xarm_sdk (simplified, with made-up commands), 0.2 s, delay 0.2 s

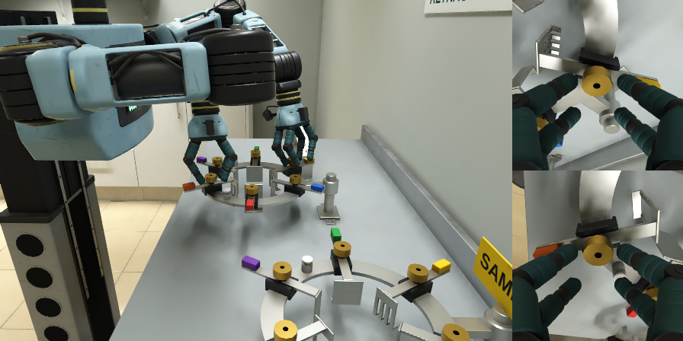R 263 0 135, 7 -23 -97, 96 29 0, 34, tips 19 -25 131, 19 25 131, -19 25 131, -19 -25 131. L 461 115 134, 17 -17 -97, 70 71 0, 34, tips 18 25 131, 19 -26 131, -19 -25 131, -19 25 131. Base. Camera 382 -721 452, -3 92 -39, 100 3 0
right.set_servo_cartesian([262.5, 0.3, 134.6, -179.8, 14.1, 107.1])
right.set_gripper_position(258)
right.move_thumb(18.6, -25.2, 131.3)
right.move_index(18.6, 24.9, 131.0)
right.move_middle(-18.6, 24.8, 130.9)
right.move_ring(-18.6, -24.6, 130.9)
left.set_servo_cartesian([461.0, 114.9, 133.7, 179.7, 13.9, 135.4])
left.set_gripper_position(261)
left.move_thumb(18.2, 25.0, 131.1)
left.move_index(18.6, -25.5, 130.9)
left.move_middle(-18.6, -24.6, 130.7)
left.move_ring(-18.6, 24.8, 130.8)
base.move(0.0, 0.0, 0.0)

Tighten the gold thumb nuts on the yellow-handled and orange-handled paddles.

right.set_servo_cartesian([270.9, 5.6, 132.0, -179.8, 14.0, 143.7])
right.set_gripper_position(53)
right.move_thumb(18.6, -14.0, 130.4)
right.move_index(18.6, 12.3, 129.7)
right.move_middle(-18.6, 12.5, 129.5)
right.move_ring(-18.6, -12.5, 129.4)
left.set_servo_cartesian([466.8, 125.0, 131.1, 180.0, 13.9, 179.2])
left.set_gripper_position(139)
left.move_thumb(18.2, 19.1, 130.8)
left.move_index(18.6, -20.3, 130.9)
left.move_middle(-18.6, -17.1, 130.9)
left.move_ring(-18.6, 17.3, 131.1)
base.move(0.1, 0.0, 0.0)
